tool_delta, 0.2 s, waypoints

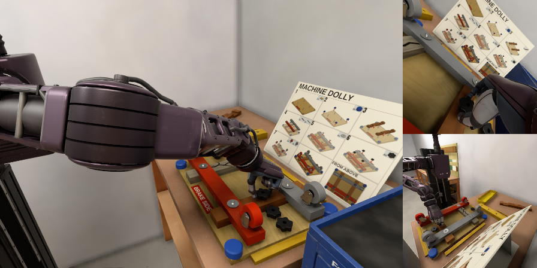R 129 376 469, 0 100 0, 93 0 36, 21, tips 13 15 104, 12 60 106, 5 38 53, -9 36 47, -18 35 43. Base. Camera 435, -3 41 91, 100 7 0

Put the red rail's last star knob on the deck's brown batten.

R500500498500500500505t500496500i500504500m500500500r500500500l500500500 B500500500
